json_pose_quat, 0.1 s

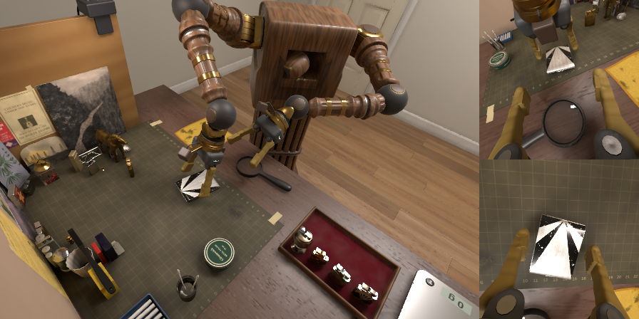R 567 -359 34, 18 -29 -94, -85 -53 0, 90. L 486 -231 74, 47 -75 -46, -85 -53 0, 100. Camera 1036 -308 593, -70 9 -71, 4 99 9
{"right": {"position": [0.567, -0.359, 0.034], "rotation": [0.086, 0.861, -0.477, 0.153], "gripper": 0.090}, "left": {"position": [0.486, -0.231, 0.074], "rotation": [0.252, 0.747, -0.412, 0.456], "gripper": 0.100}}

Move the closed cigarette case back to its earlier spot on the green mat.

{"right": {"position": [0.568, -0.361, 0.017], "rotation": [0.089, 0.860, -0.477, 0.157], "gripper": 0.087}, "left": {"position": [0.475, -0.214, 0.085], "rotation": [0.253, 0.748, -0.414, 0.454]}}
